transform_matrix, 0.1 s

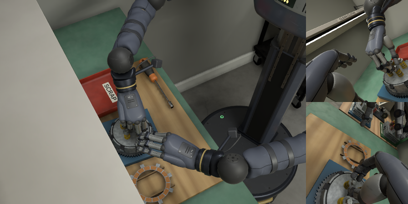R 556 -212 116, -1 0 -100, 56 83 0, 16, tips 17 31 124, 23 61 125, 6 63 125, -10 41 60, -22 41 53. L 610 -92 185, 15 -60 -78, -19 76 -62, 96, tips 15 12 123, 21 -106 124, 4 -106 125, -13 -107 122, -28 -104 102. Base. Camera 999 203 1117, -44 -36 -82, -63 78 0
right matrix: -0.827 0.562 -0.005 0.556 0.562 0.827 -0.002 -0.212 0.003 -0.004 -1.000 0.116; gripper: 0.016; thumb: 0.017 0.031 0.124; index: 0.023 0.061 0.125; middle: 0.006 0.063 0.125; ring: -0.010 0.041 0.060; little: -0.022 0.041 0.053
left matrix: -0.970 -0.192 0.147 0.610 -0.242 0.760 -0.603 -0.092 0.004 -0.620 -0.784 0.185; gripper: 0.096; thumb: 0.015 0.012 0.123; index: 0.021 -0.106 0.124; middle: 0.004 -0.106 0.125; ring: -0.013 -0.107 0.122; little: -0.028 -0.104 0.102
base: 0.000 0.000 0.000

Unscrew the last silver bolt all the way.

right matrix: -0.497 0.868 -0.005 0.557 0.868 0.497 0.000 -0.211 0.003 -0.005 -1.000 0.116; gripper: 0.017; thumb: 0.016 0.031 0.124; index: 0.023 0.063 0.125; ring: -0.010 0.041 0.062; little: -0.021 0.040 0.057
left matrix: -0.970 -0.193 0.147 0.610 -0.243 0.760 -0.603 -0.091 0.005 -0.620 -0.784 0.184
